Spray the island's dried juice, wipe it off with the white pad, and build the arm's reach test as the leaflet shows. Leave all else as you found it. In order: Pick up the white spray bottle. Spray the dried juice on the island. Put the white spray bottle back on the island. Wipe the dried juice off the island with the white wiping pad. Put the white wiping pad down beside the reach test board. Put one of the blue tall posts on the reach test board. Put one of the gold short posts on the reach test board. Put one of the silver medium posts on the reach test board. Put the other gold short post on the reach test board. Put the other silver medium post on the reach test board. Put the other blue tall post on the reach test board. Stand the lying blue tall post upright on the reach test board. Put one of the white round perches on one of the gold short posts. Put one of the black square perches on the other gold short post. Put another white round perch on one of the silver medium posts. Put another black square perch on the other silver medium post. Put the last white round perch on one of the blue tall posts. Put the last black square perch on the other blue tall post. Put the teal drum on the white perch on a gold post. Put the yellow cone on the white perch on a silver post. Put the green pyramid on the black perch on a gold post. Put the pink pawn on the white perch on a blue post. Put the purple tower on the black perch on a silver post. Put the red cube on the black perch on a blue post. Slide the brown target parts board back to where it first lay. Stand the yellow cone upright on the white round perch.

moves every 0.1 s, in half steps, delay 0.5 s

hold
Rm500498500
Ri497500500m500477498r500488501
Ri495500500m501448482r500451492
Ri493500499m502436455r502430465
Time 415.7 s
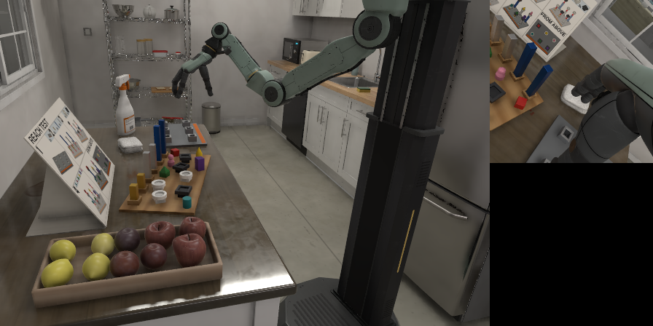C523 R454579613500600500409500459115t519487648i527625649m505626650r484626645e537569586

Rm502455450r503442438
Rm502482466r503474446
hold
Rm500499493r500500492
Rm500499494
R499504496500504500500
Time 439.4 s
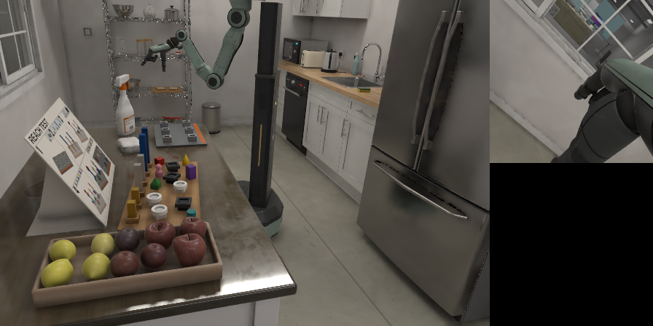C523 R363585829469595501411471465081t519487647i520623649m508552590r487548580e460604831

B545501530
B548502533
B550502535
B552502534
B555502536
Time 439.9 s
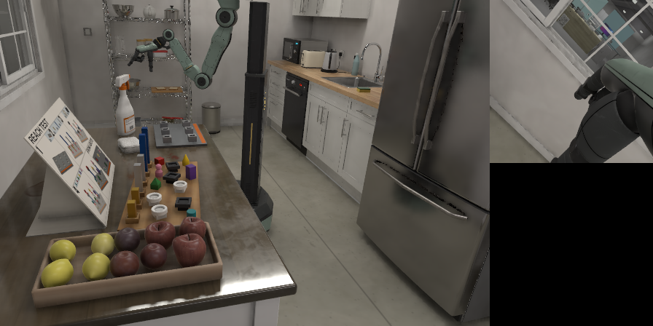C523 R344585819469595498414471457081t519487647i520623649m508552590r487548580e441604830

B557502538
B559502539
B560502541
B561503542
R501500497 B563503543
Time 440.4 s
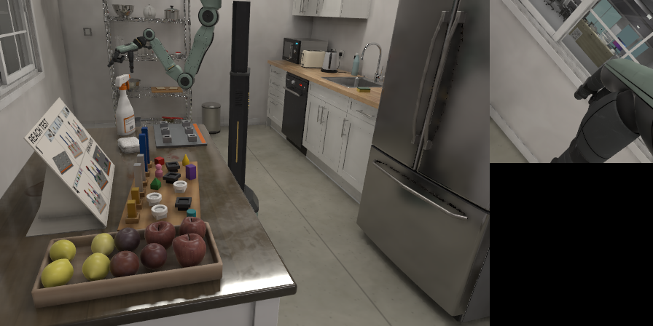C523 R319585801470595494421471446081t519487647i520623649m508552590r487548580e413604825

B564503542
B565503543
B566503543
B566503543
B566503544
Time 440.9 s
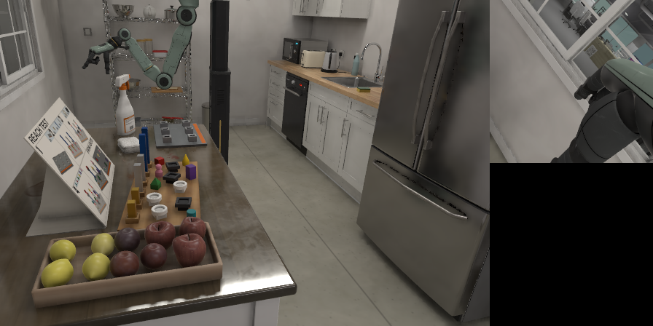C523 R291585776471595489430471434081t519487647i520623649m508552590r487548580e381604814

B566503544
B565503544
B565503544
B565503543
B564503542
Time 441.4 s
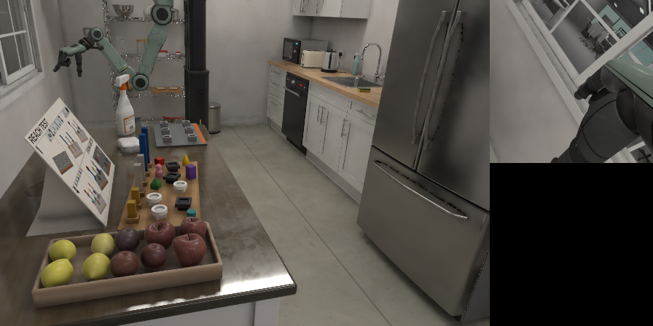C523 R265585743473595484442471423081t519487647i520623649m508552590r487548580e347604796

B563503542
B561503541
B559503539
B558503538
B556502536
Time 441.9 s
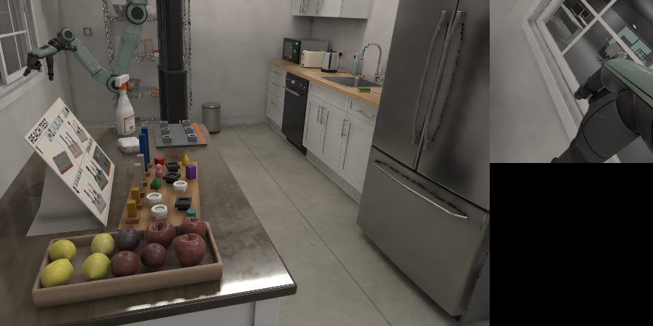C523 R246585707476595480457471414081t519487647i520623649m508552590r486548580e317604773

R500500500 B554502534
B552502535
B550502533
B547502530
B544502528
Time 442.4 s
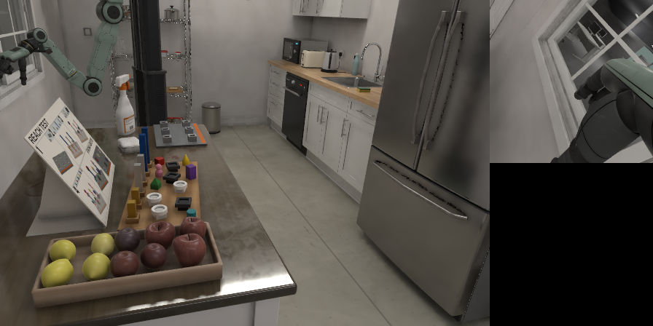C523 R234585669480595477471471409081t519487647i520623649m508552590r487548580e293604747

B541501525
B538501522
B535501522
B531501520
B528501516
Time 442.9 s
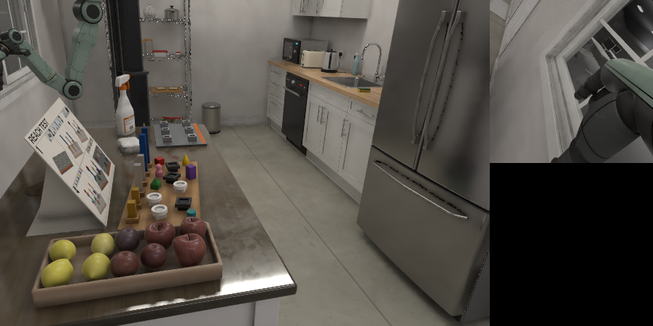C523 R228585637484595474484471405081t519487647i520623649m508552590r487548580e277604722

R499498504 B525501514
R499498504 B521500511
B518500509
B514500509
B510500507
